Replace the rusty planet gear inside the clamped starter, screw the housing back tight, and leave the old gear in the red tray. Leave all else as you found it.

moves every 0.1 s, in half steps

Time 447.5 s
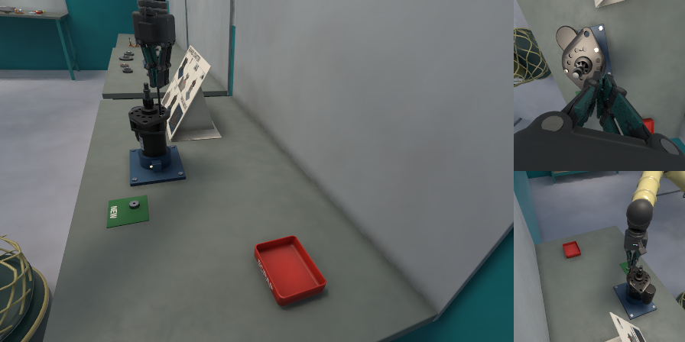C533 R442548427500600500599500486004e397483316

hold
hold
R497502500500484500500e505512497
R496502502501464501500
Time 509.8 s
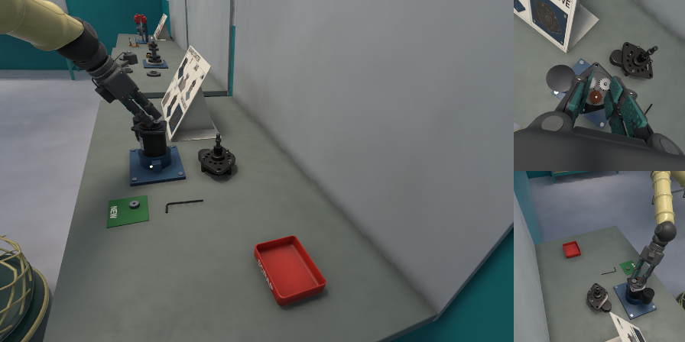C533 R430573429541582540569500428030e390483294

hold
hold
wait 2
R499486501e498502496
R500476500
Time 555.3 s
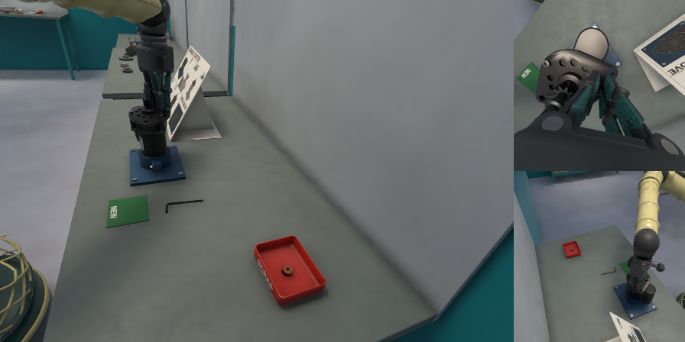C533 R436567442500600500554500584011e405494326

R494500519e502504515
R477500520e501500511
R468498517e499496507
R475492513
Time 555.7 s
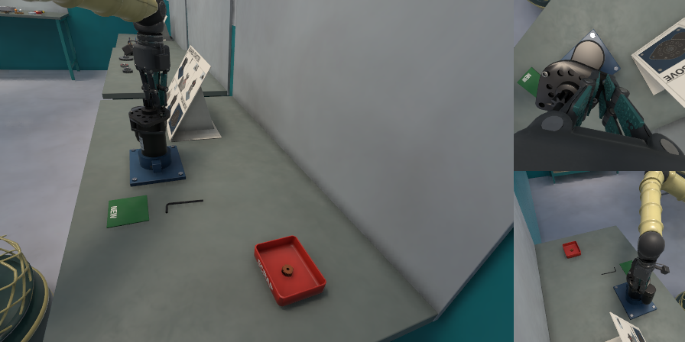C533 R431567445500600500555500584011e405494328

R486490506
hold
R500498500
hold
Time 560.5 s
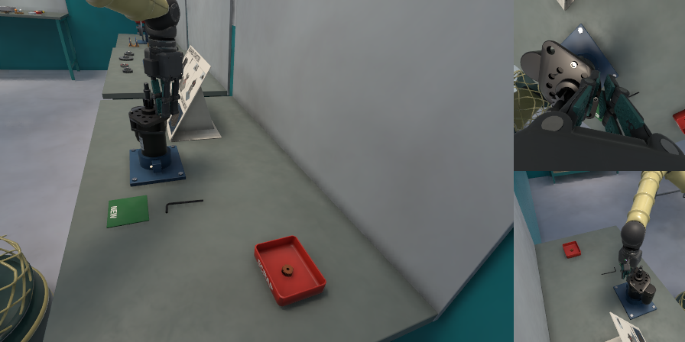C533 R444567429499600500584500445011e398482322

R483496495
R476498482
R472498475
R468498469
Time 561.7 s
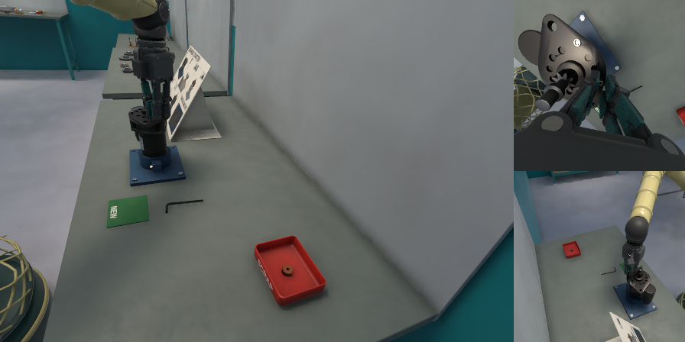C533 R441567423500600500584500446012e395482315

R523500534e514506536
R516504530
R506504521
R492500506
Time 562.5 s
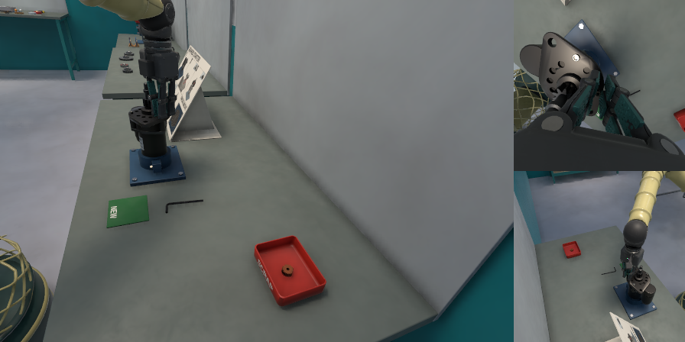C533 R442567427500600500584500446012e396481319

R515498508
R515500519
R507500522e507506519
R491500510
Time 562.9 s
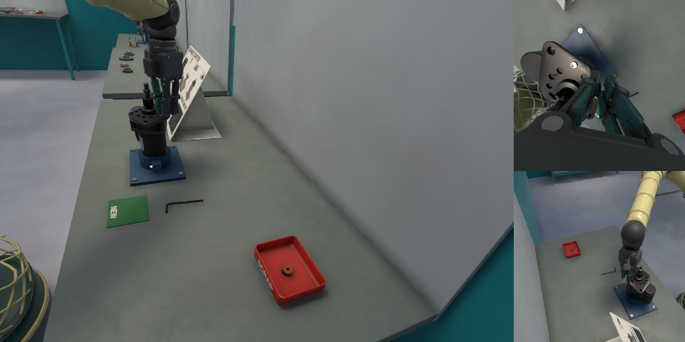C533 R444567429499600500584500446011e397482322

R481500494
R481500483
R487502478
R501502490
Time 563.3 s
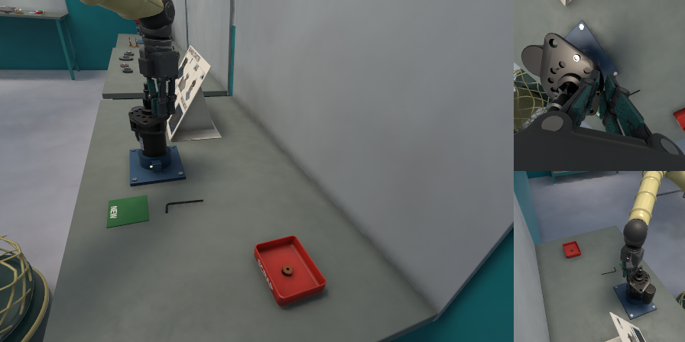C533 R442567427500600500584500446012e396481319

R513502506
R514500520
R507502522
R494502510
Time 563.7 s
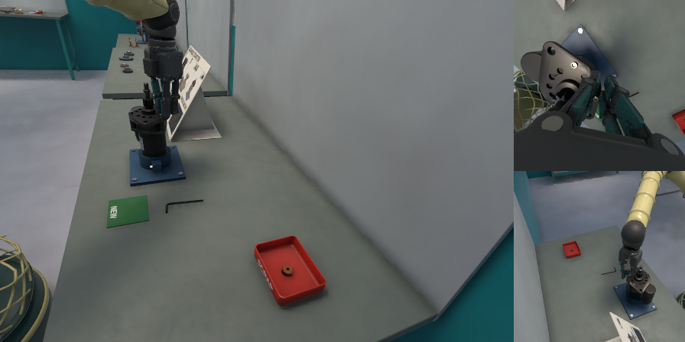C533 R444567430500600500584500446011e397482322

R481498494e498500485
R479498481
R486498480
R501498493
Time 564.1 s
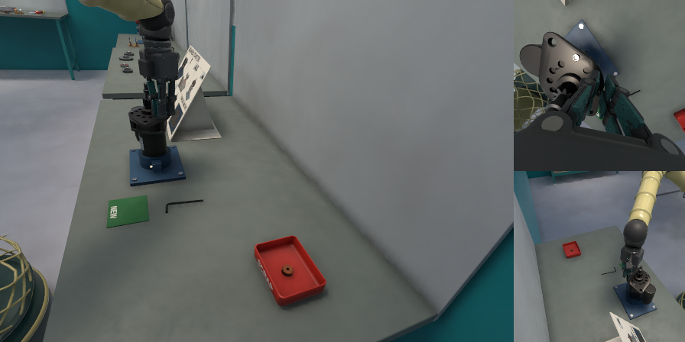C533 R442567426500600500584500446012e396482318

R515498508
R515500519
R506500521
R492500509
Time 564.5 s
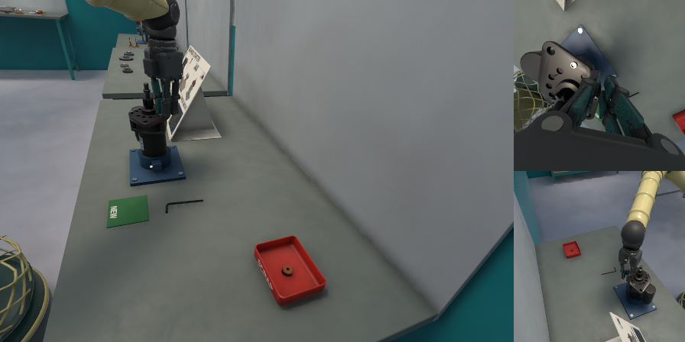C533 R444567429500600500584500446011e397482322

R481498494
R481498483
R486498480e497504473
R501498493e502508489
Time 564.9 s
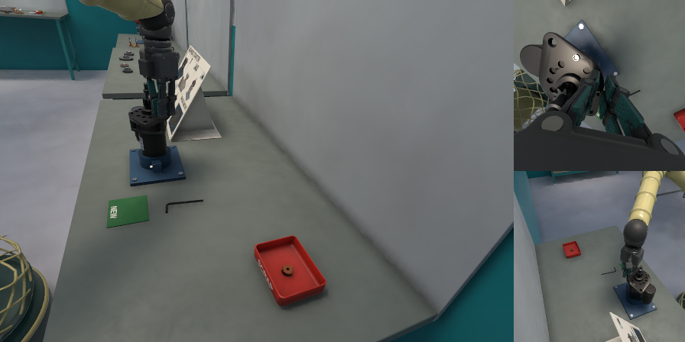C533 R442567426500600500584500446012e396482318

R515498508e506506508
R517500523
R515498532
R516482536
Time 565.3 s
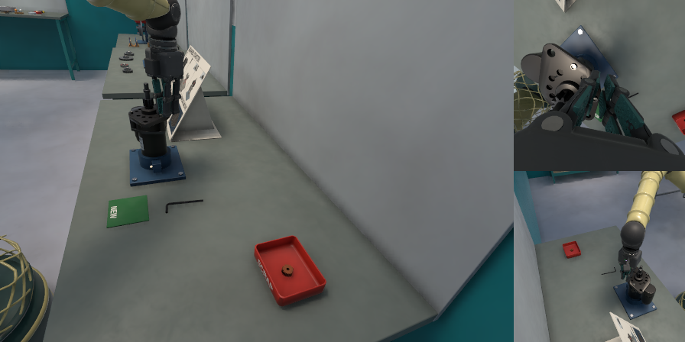C533 R445567431499600500584500446011e398482323

R518468534
R511476521
R503492505
R500500500
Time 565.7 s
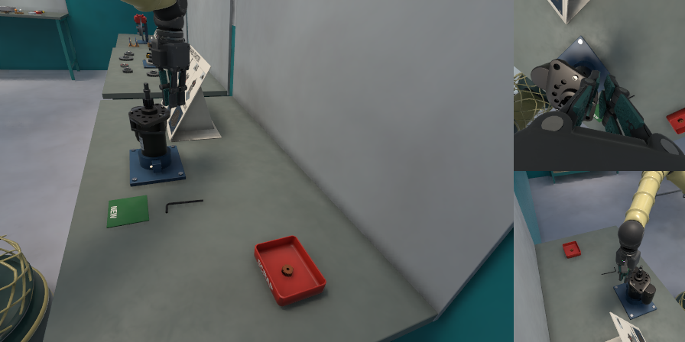C533 R448563435500600500584500445011e398481328

hold
hold
hold
hold
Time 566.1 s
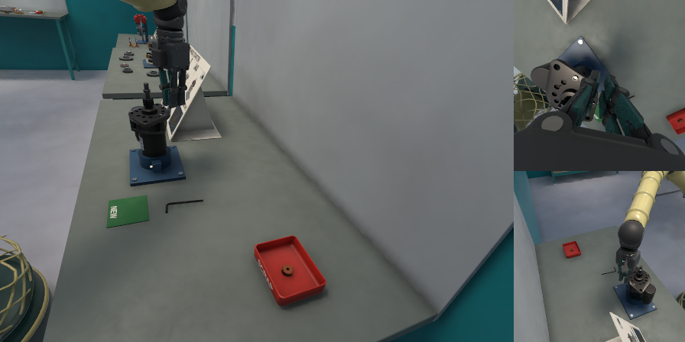C533 R448563435500600500584500446011e398481328

R511484496499492501539
R524470494496480502500
R527472484492462503500e510514506
R523482475488446505500e513520503
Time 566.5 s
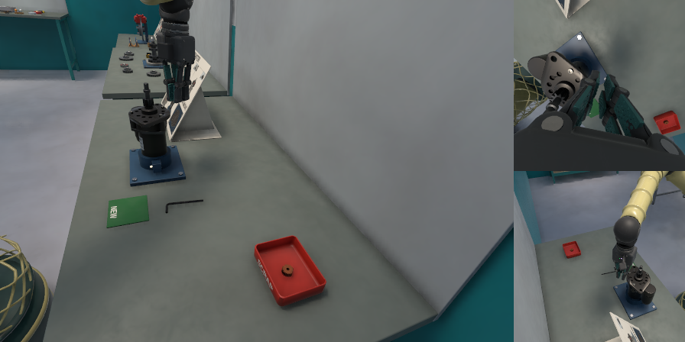C533 R451558434499600498589500455011e399482329

R523492465485438505500e510516501
R519498461483434504500e507510498
R513508458483434501500e504508490
R513512455483432498500e503508481
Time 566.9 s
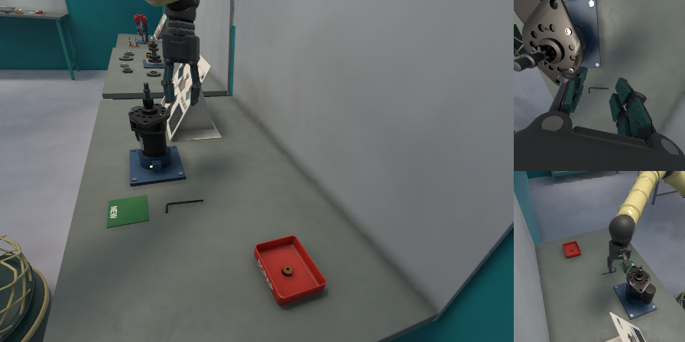C533 R456558425501599484600500507050e400485328

R513516452483432495500e500506473
R510520453484434494500e498504466
R508524451484434494500e496506456
R508528451485432492500e495508448
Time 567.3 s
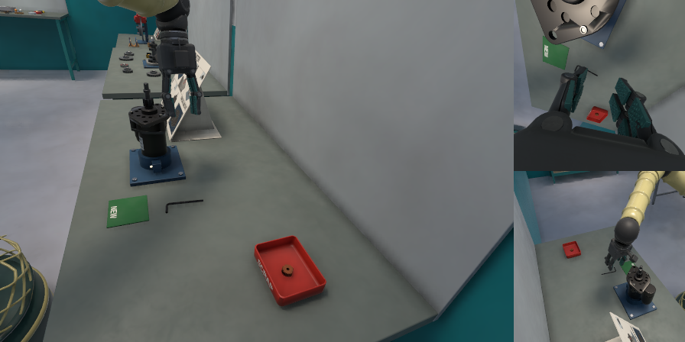C533 R459562414516596476583500555050e400487320

R508534451488432489500e493512435
R506536451489432488500e490516427
R504540453492434485500e489526418
R504546453493434483500e489536407
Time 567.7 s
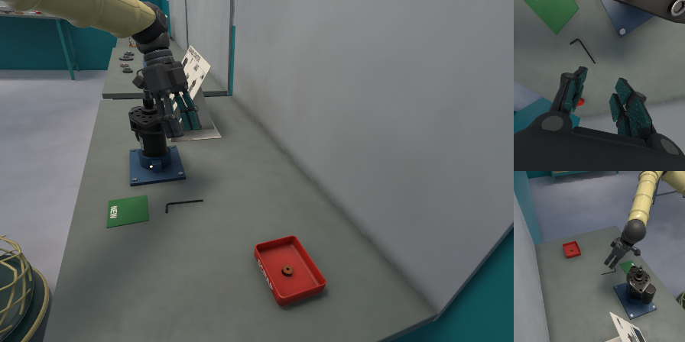C533 R461570404537591482545500589050e398491304

R506552451495434485500e487546400
R504560450498432485500e482558393
R503572454500434484500e481572389
R500582457502438486500e480582396
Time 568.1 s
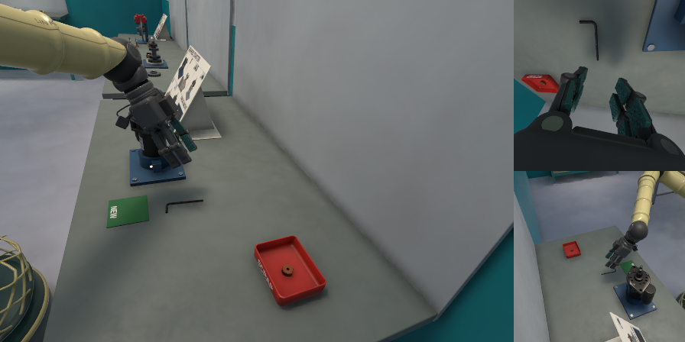C533 R462581394551586499502500600050e395503282

R499584467502456489500e486572426
R499580477502476494500e495554458
R498560490e502532483
R498540496
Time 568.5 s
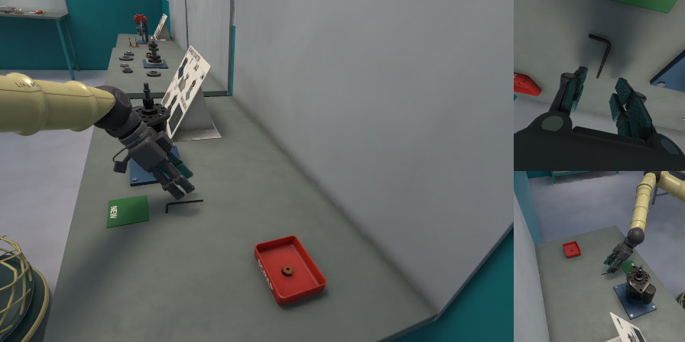C533 R462599388555582515474500597050e393515271

R500518497
R500504500
R499500501500500500500
hold
hold
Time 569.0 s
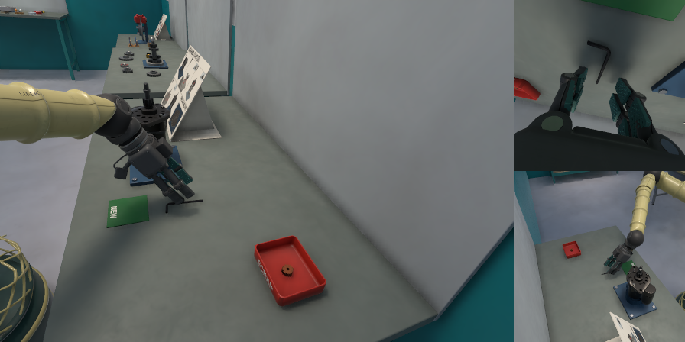C533 R462602388555582515474500597050e394515271

hold
hold
R501510499500498500467
R501522499
R501522499
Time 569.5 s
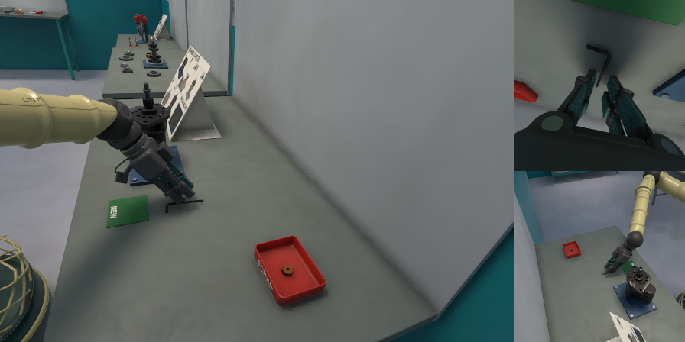C533 R462605387555582515473500596022e394516271

R500516500
R499512501
R499510501
R499506501
hold
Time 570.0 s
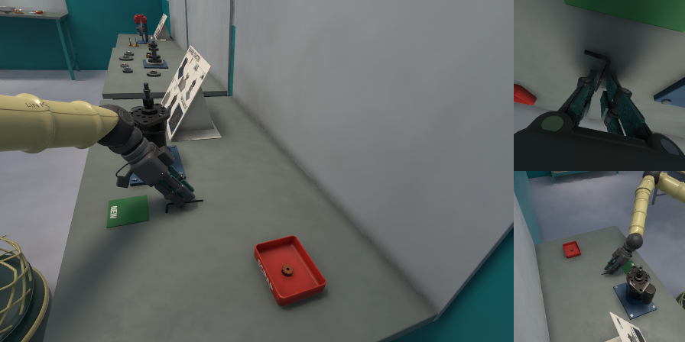C533 R462608387555582515473500596017e395517272

hold
R500504500500500500483
hold
hold
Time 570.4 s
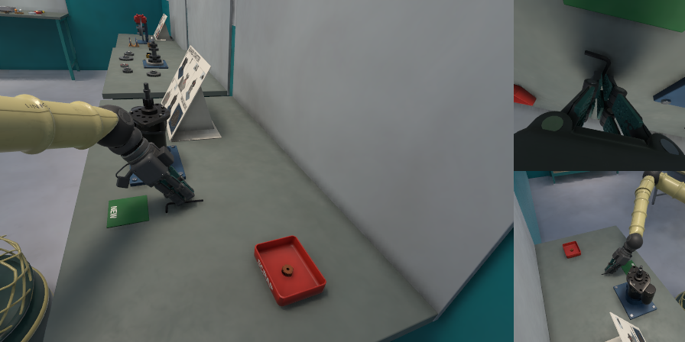C533 R462608388555582516473499596005e395517272

hold
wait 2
R499480501e497498495
R496452502e490490491
R492422506499504501500e487472497
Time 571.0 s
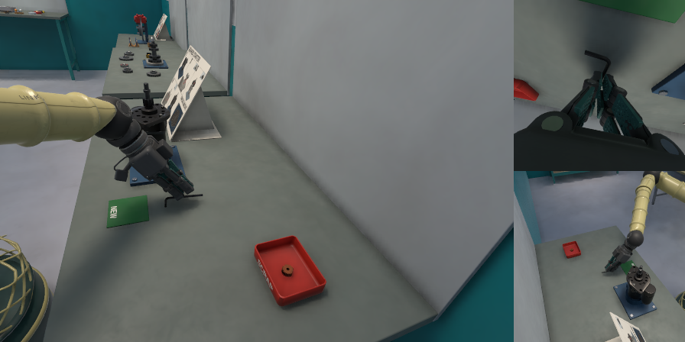C533 R462601388555582516473500596005e394516271

R486404509498510506500e488460505
R481396515497524519500e495438530
R473396519495538530500e500424554
R463402526495548539500e506424569
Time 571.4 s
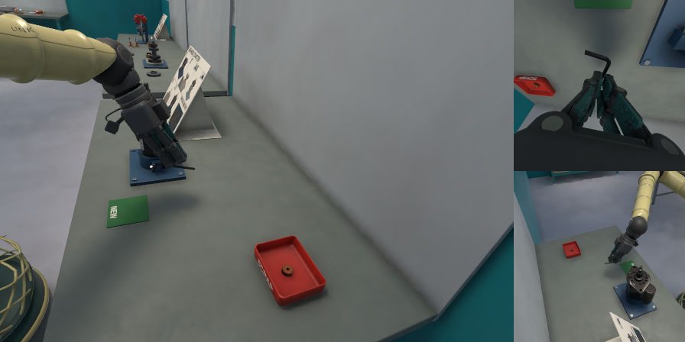C533 R457579391543590504494499600005e392504276

R458412529497554543500e509436572
R459424531504556544500
R459436531510558543500
R458444529514556542500
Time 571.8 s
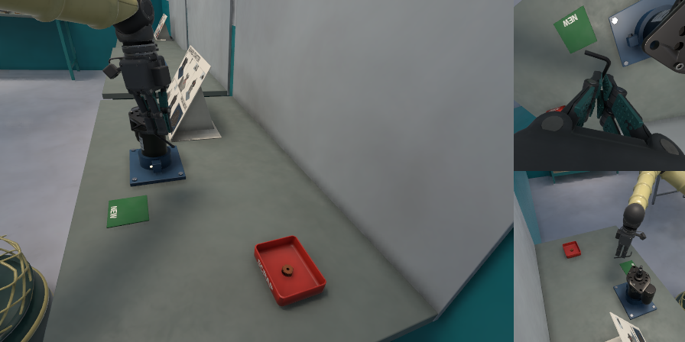C533 R449566396516599496531499595005e393494288

R458450532516556539500e505494515
R458456532521556537500e504508498
R460462534526556537500
R459468531532556534500
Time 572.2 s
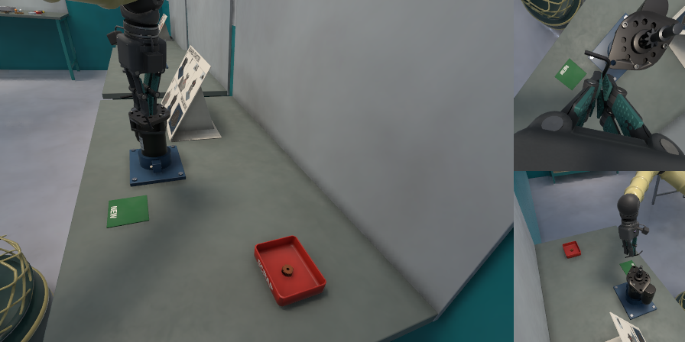C533 R439555404487598514571499570005e393494288

R461470532533556529500
R461474532537556525500
R460478534540558522500
R461482532541558517500
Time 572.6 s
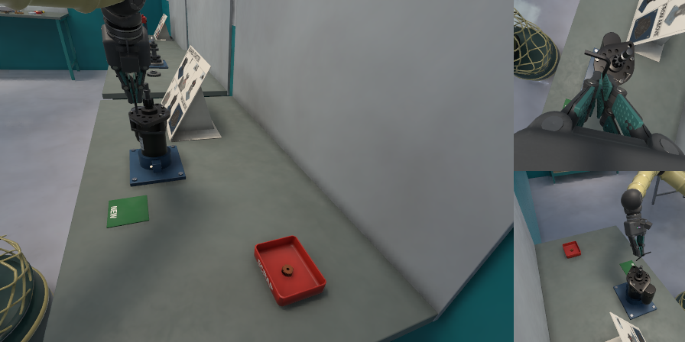C533 R432551409482589543592499540005e390499276

R464486532542556513500e471548424
R466494532544556507500e467548425
R466500529543556503500e463536433
R468506527538552499500
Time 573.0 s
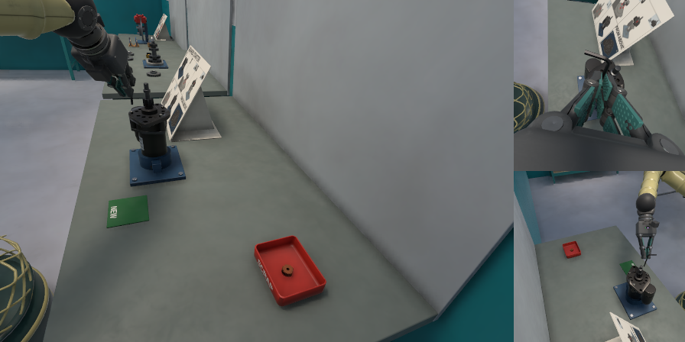C533 R425549416501570571600499499005e383507262

R470516524532542497500
R477524517521524497500
R484528509
R493520505
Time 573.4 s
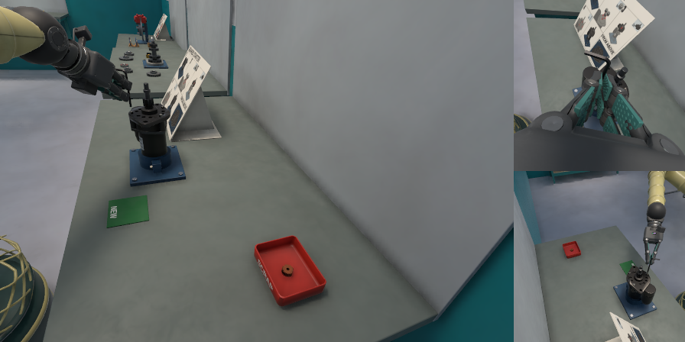C533 R420553419517557580598500479005e379506258

hold
hold
hold
hold
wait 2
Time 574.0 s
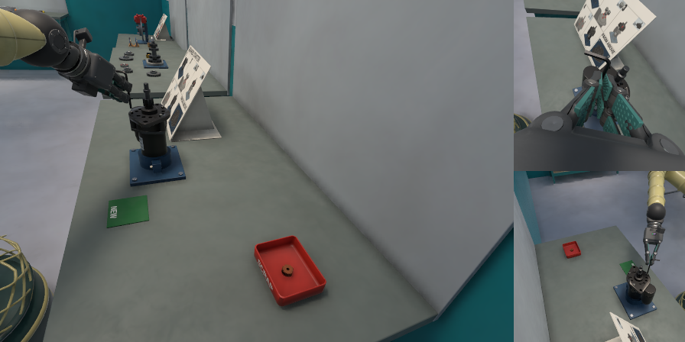C533 R420554420517558580598500479005e379505258

R499504499
R498510496
R500508497
hold
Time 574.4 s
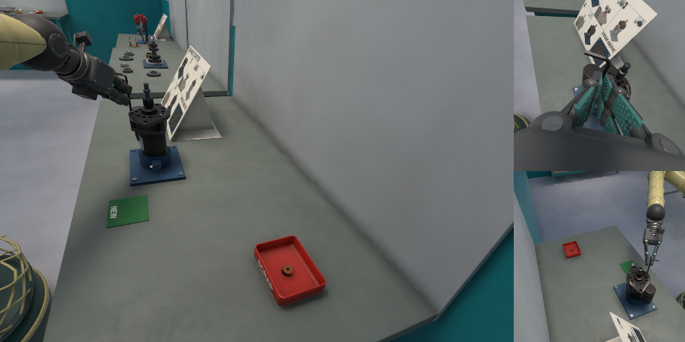C533 R420556419517558580598500479005e379506258

hold
hold
hold
R500502500
R500504500
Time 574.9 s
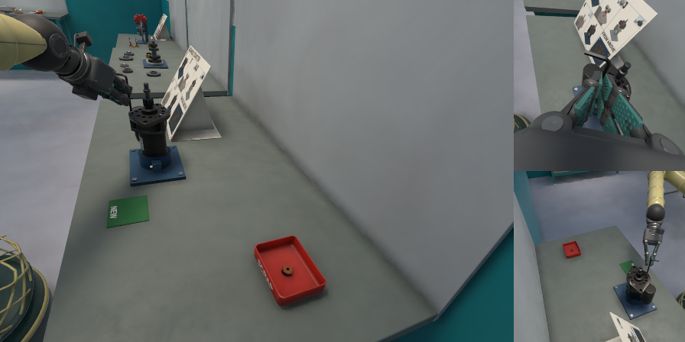C533 R420556419517558580598500479005e379506258

R499506501
R499506501
R499506501
R500504500
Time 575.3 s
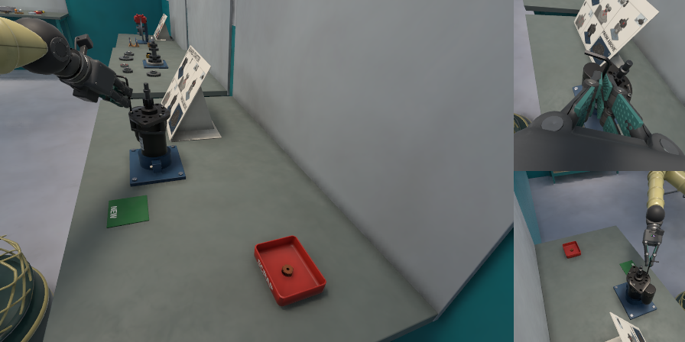C533 R420557419517557580598500479005e379506258

R499506499
hold
R499500501
hold
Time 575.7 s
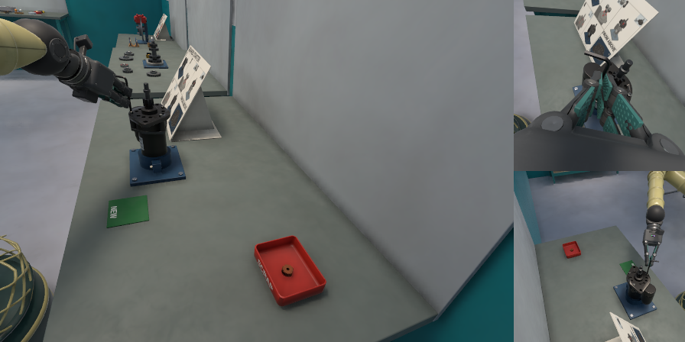C533 R420557419517557580598500479005e379507257

hold
hold
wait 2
R500500500500500500522
hold
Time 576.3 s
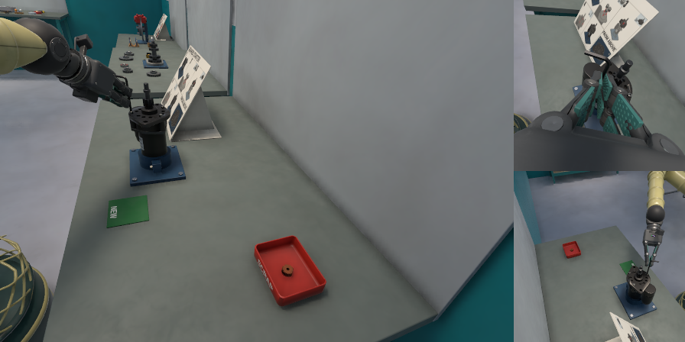C533 R420557419517557580598500479006e379506258

hold
hold
hold
hold
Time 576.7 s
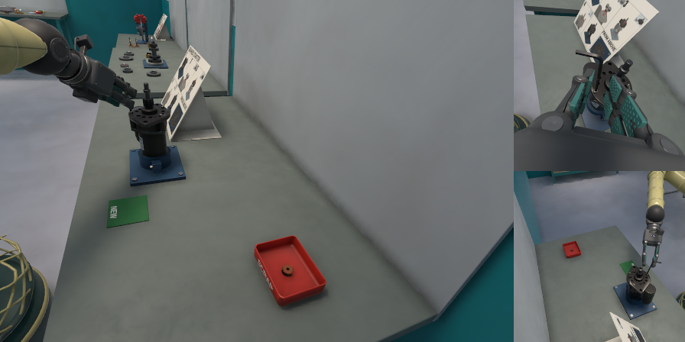C533 R420557419517557580598500479028e379507258

R494484486496496502500
R489468474490488502500
R486464474480470501500
R485468487470454503500
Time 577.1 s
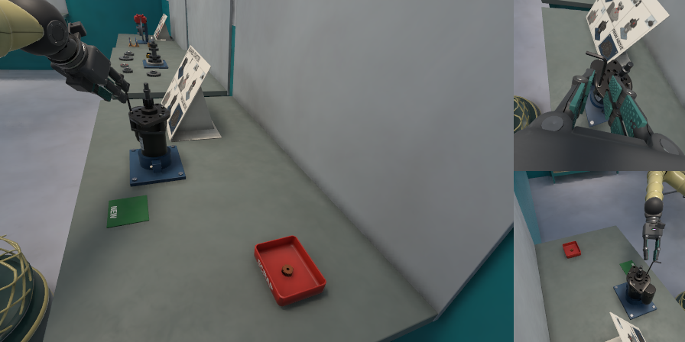C533 R418552414505566575600499494028e378510255

R487470499465446501500
R486470504463444497500
R486472506463444494500
R491476510464442489500e532440590
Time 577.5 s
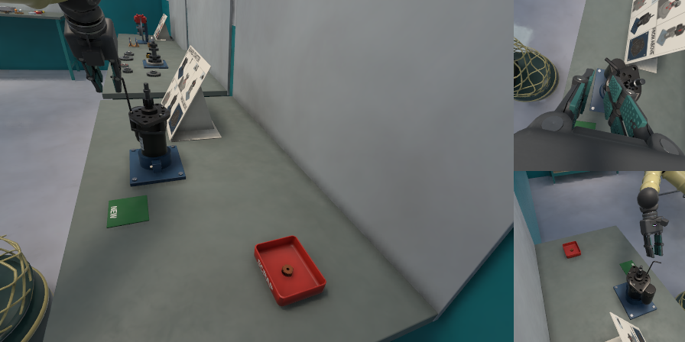C533 R415546414482584551594499534028e385500269

R494480513465442485500e530442593
R494482513466444481500e521440594
R492482515469444478500e514440590
R495482517470444473500e508446585
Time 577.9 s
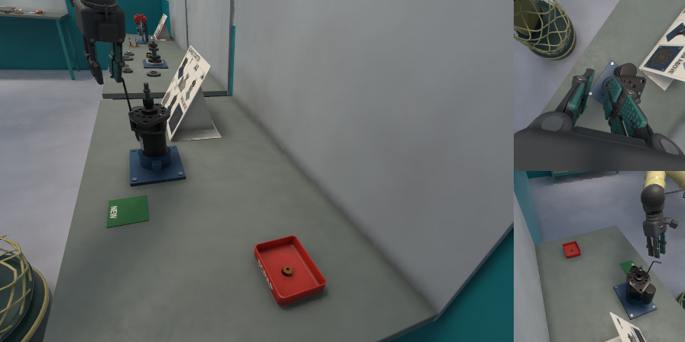C533 R414542417480596521571499570028e389488288

R498486520473444470500
R500488521477444469500
R500492524481446467500
R500496527484450467500
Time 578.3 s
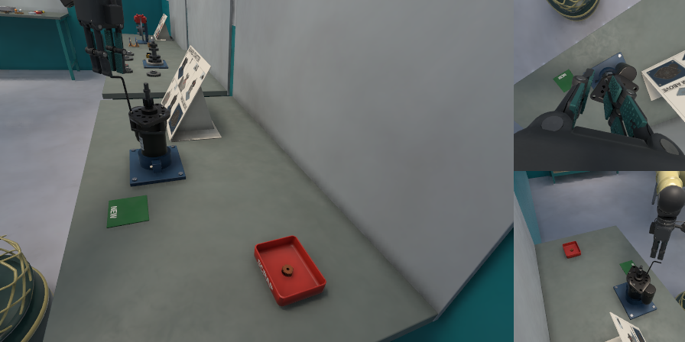C533 R414540422500600501537499593028e389478302

R500500527489460474500
R502504525493474483500
R502504515497488492500e505500515
R500502506500496497500e506504502
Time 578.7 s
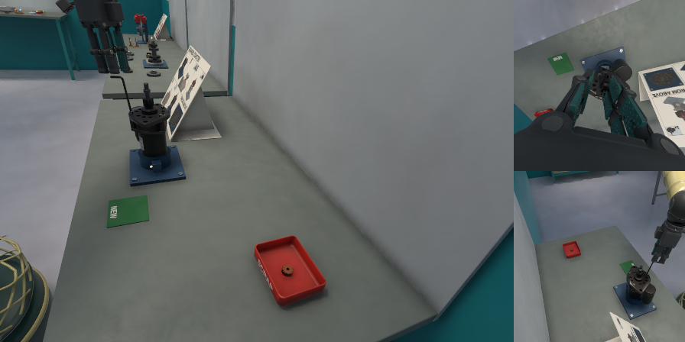C533 R414541426511599497521501598028e389475309

hold
hold
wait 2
R500500500
hold
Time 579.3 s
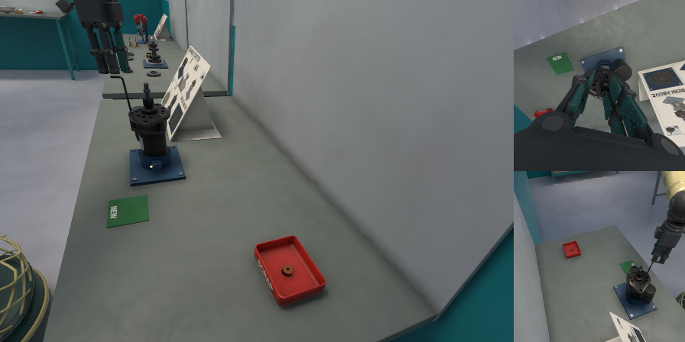C533 R415541426511599497521500598028e389475309

hold
R500516503500500500490
R503530505
R503534505
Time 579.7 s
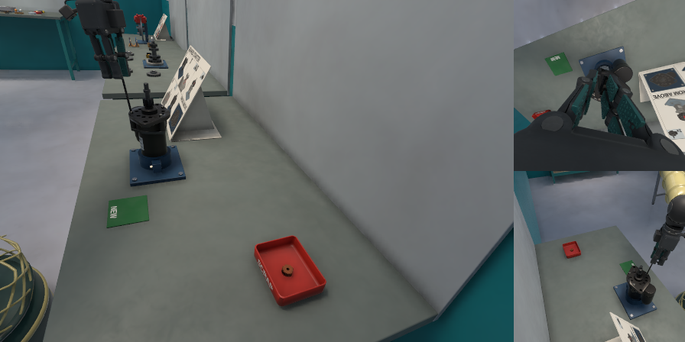C533 R415545427511599497521500598018e390476309

R503528505
R500516503
hold
hold
hold
